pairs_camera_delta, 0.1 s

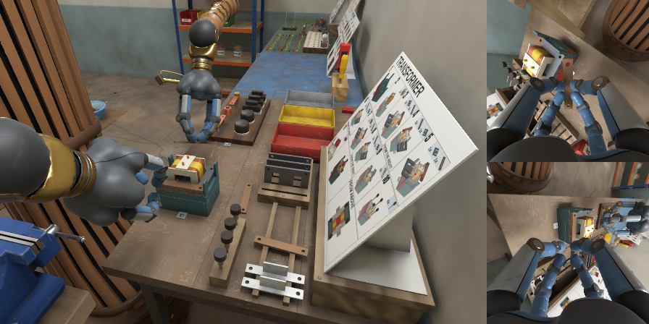R -185 50 550, 17 18 97, 81 -59 -3, 21, tips 0 -20 179, 20 0 179, 0 20 179, -20 0 179. L -131 -73 815, -7 100 4, -89 -8 44, 18, tips 0 19 178, 19 -2 177, 2 -18 178, -20 3 178. Base. Camera 542, 0 -82 -58

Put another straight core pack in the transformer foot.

R: position x=+0 y=+0 z=+0 grip=+1 thumb thumb_x=+0 thumb_y=-1 thumb_z=+0 index index_x=+0 index_y=+0 index_z=+0 middle middle_x=+0 middle_y=+0 middle_z=+0 ring ring_x=+0 ring_y=+0 ring_z=+0 | L: position x=+1 y=+3 z=-17 rotation rx=-5.8 ry=+6.9 rz=+1.1 grip=-15 thumb thumb_x=+0 thumb_y=-3 thumb_z=-2 index index_x=-6 index_y=+2 index_z=-3 middle middle_x=-2 middle_y=+6 middle_z=-4 ring ring_x=+7 ring_y=-3 ring_z=-3 | base forward=+0 left=+0 turn_left=+0.0
